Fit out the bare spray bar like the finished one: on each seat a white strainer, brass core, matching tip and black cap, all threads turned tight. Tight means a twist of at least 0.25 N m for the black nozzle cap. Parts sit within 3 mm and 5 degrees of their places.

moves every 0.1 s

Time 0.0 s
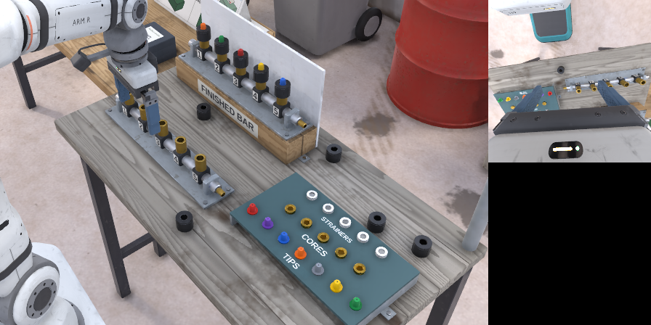C545 R447685470501600500442500582110e406604389

hold
B504500500
B514500500
B525500500
B533500500
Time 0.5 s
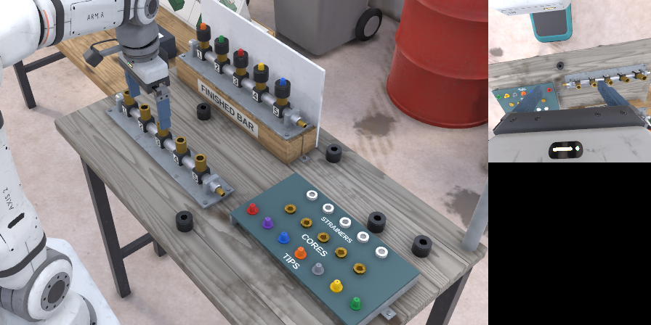C545 R453685474501600500442500582110e410604392

B535500500
B531500500
B522500500
hold
hold
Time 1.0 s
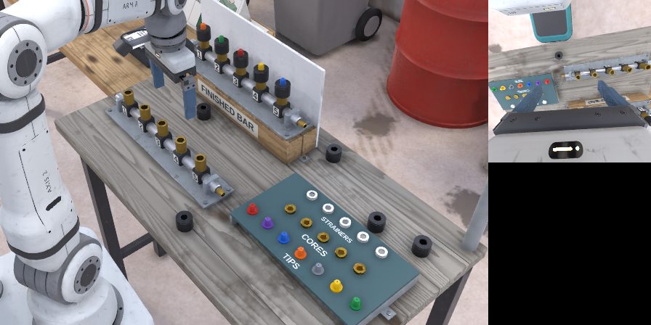C545 R462686481500600500442500582110e421604400

hold
hold
hold
hold
hold
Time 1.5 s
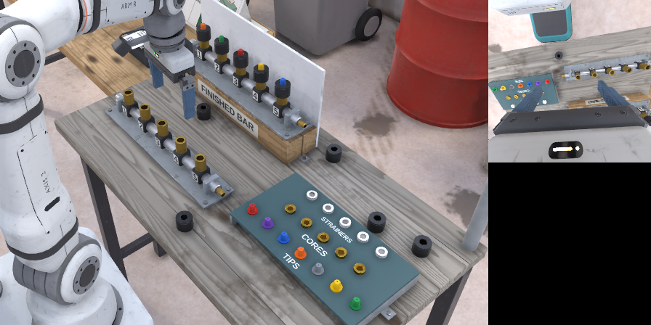C545 R462685481501600500442500582110e421604400

hold
R512507500500500500460
R524514499500500501460
R537521499500499501460
R545525499
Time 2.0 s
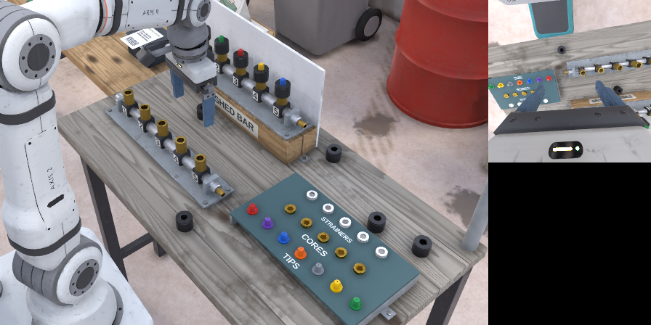C545 R474692480499600500441499581097e425604405

R548528499500499499460
R549528499500498499460
R549528499500498499460
R549528499500498499460
R549528499500498499500
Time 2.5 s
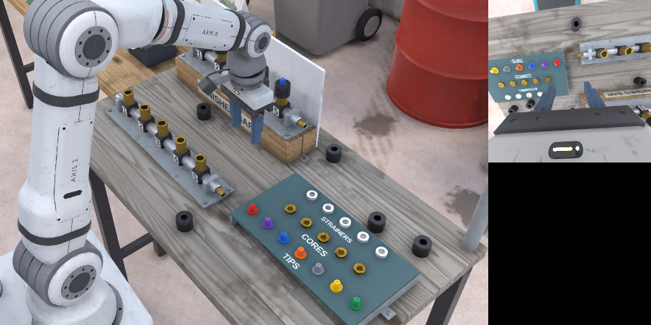C545 R501708480499600500439500579052e440608418

R550528499500498499500
R550528499500498499500
R549528499
R548529499500499499500
R546529499
